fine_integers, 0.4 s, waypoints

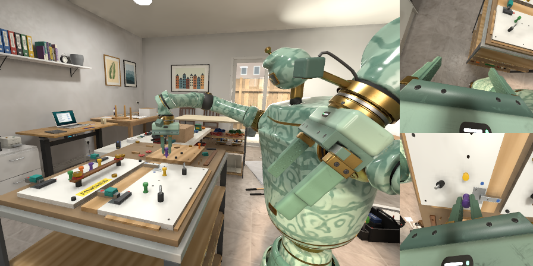R 552 -209 135, -1 0 -100, 100 -3 0, 16. L 369 372 254, 54 -22 -81, -38 -92 -1, 110. Base. Camera 520 610 376, -13 -97 -20, -99 13 2
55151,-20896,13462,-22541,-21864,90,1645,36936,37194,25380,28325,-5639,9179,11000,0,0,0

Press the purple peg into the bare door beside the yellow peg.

57766,-13243,10174,-22548,-21871,-33,0,36949,37189,25374,28310,-5640,9177,11000,7,12,-4
